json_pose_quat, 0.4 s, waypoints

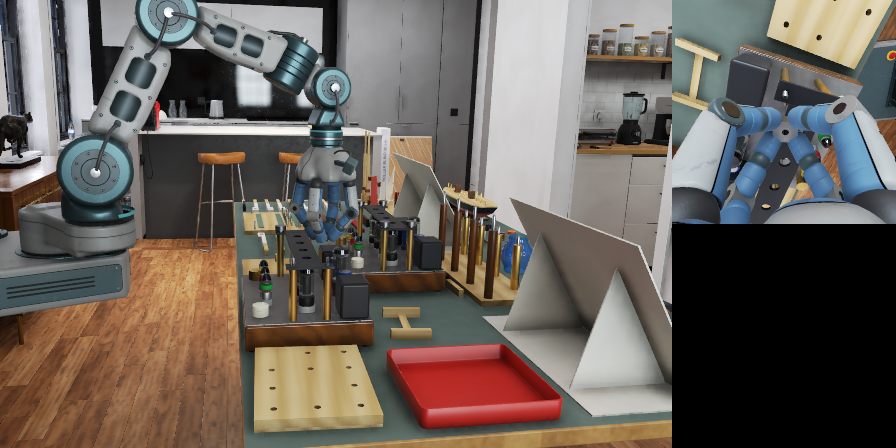R 470 -253 217, 0 1 -100, -62 78 0, 16, tips 0 -16 156, 18 0 156, 0 19 156, -17 0 157. Base. Camera -113 -1197 470, 53 82 -21, 84 -54 2
{"arm": {"position": [0.470, -0.253, 0.217], "rotation": [0.002, -0.331, 0.944, 0.002], "gripper": 0.016, "thumb": [0.000, -0.016, 0.156], "index": [0.018, 0.000, 0.156], "middle": [0.000, 0.019, 0.156], "ring": [-0.017, 0.000, 0.157]}, "base": [0.000, 0.000, 0.000]}

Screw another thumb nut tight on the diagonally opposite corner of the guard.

{"arm": {"position": [0.468, -0.273, 0.200], "rotation": [0.002, -0.369, 0.929, -0.001], "gripper": 0.002, "thumb": [0.000, 0.004, 0.144], "index": [-0.013, 0.001, 0.135], "middle": [0.000, -0.014, 0.134], "ring": [0.015, 0.001, 0.135]}}
